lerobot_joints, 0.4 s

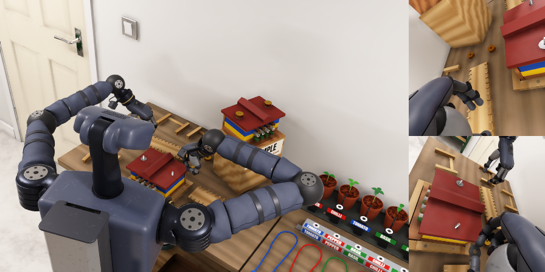R joints 107 57 -95 131 85 -59 32, 424 -117 139, -1 -1 -100, 69 72 -1, 7, tips 18 31 106, 18 62 109, 7 45 64, -10 42 57, -22 41 52. L joints 85 34 -77 67 111 -74 -52, 627 140 93, 0 0 -100, -14 99 0, 40, tips 15 -20 124, 24 -74 125, 6 -75 125, -10 -40 66, -22 -39 59. Torso joints 619. Base. Camera -672 -394 1153, 78 17 -61, 26 -96 7
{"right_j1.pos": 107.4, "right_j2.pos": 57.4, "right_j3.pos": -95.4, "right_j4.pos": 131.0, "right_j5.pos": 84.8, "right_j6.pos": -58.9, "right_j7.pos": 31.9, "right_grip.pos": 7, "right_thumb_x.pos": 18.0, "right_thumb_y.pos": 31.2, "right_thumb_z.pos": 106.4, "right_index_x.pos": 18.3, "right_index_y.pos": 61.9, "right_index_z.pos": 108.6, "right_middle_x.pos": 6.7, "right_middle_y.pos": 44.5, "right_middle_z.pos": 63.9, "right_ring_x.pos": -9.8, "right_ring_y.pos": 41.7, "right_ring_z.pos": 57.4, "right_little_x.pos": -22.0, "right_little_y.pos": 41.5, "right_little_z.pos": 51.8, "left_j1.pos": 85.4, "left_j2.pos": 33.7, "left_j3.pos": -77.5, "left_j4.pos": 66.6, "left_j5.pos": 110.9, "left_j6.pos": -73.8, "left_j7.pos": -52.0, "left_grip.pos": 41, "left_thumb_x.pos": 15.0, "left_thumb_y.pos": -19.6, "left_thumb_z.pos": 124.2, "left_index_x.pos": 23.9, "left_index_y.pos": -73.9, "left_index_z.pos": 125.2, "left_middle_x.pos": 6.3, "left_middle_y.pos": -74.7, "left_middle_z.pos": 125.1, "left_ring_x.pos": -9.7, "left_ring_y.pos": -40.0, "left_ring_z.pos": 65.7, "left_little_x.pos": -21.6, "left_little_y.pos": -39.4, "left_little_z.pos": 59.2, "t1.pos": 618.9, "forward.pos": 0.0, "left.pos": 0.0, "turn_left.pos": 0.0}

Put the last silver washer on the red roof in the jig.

{"right_j1.pos": 103.5, "right_j2.pos": 46.6, "right_j3.pos": -94.5, "right_j4.pos": 125.9, "right_j5.pos": 84.0, "right_j6.pos": -55.6, "right_j7.pos": 29.1, "right_grip.pos": 0, "right_thumb_x.pos": 18.4, "right_thumb_y.pos": 34.2, "right_thumb_z.pos": 105.0, "right_index_x.pos": 18.9, "right_index_y.pos": 57.6, "right_index_z.pos": 106.6, "right_middle_x.pos": 6.7, "right_middle_y.pos": 44.6, "right_middle_z.pos": 63.9, "right_ring_x.pos": -9.9, "right_ring_y.pos": 41.1, "right_ring_z.pos": 57.9, "right_little_x.pos": -21.4, "right_little_y.pos": 40.6, "right_little_z.pos": 52.2, "left_j1.pos": 85.4, "left_j2.pos": 33.7, "left_j3.pos": -77.5, "left_j4.pos": 66.7, "left_j5.pos": 110.9, "left_j6.pos": -73.7, "left_j7.pos": -51.9, "left_grip.pos": 42, "left_thumb_x.pos": 15.2, "left_thumb_y.pos": -19.3, "left_thumb_z.pos": 124.2, "left_index_x.pos": 23.9, "left_index_y.pos": -73.4, "left_index_z.pos": 125.2, "left_middle_x.pos": 6.7, "left_middle_y.pos": -74.6, "left_middle_z.pos": 125.2, "left_ring_x.pos": -9.7, "left_ring_y.pos": -39.9, "left_ring_z.pos": 65.7, "left_little_x.pos": -21.4, "left_little_y.pos": -39.3, "left_little_z.pos": 59.0, "t1.pos": 618.9, "forward.pos": 0.0, "left.pos": 0.0, "turn_left.pos": 0.0}
